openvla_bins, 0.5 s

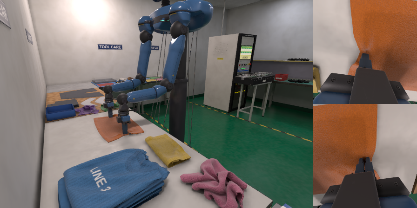R -384 99 1329, 0 96 29, -51 -25 82, 8. L -206 185 1045, 0 96 29, -52 -24 82, 0. Base. Camera 1278, -1 -96 -29

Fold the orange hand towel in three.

128 128 129 128 128 128 19 128 128 128 128 128 128 0 128 128 128
